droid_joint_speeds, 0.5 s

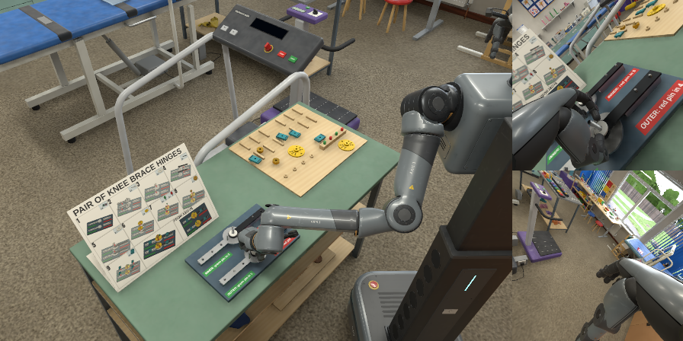R joints 86 79 -53 120 -102 99 -102, 472 -154 476, 0 -1 -100, 94 -34 0, 96, tips 17 -13 122, 29 106 123, 6 107 125, -18 107 121. L joints -47 14 66 85 79 -60 -56, -70 677 46, 1 0 -100, -83 -55 -1, 13, tips 17 -25 108, 26 -64 109, 6 -45 63, -14 -42 56. Torso joints 769. Base. Camera -823 680 1142, 72 -1 -70, -1 -100 0

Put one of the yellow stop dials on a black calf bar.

[0.00, 0.00, 0.00, 0.00, 0.00, 0.00, 0.00, 0.00, 0.000, 0.000, 0.000, 0.000, 0.000, 0.000, 0.000, 0.000, 0.000, 0.000, 0.000, 0.000, -0.08, -0.04, 0.02, 0.20, -0.03, -0.04, 0.16, 0.73, 0.000, 0.014, -0.002, 0.002, -0.020, 0.000, 0.000, 0.003, 0.021, 0.000, 0.005, 0.018, 0.000, 0.000, 0.000, 0.000]
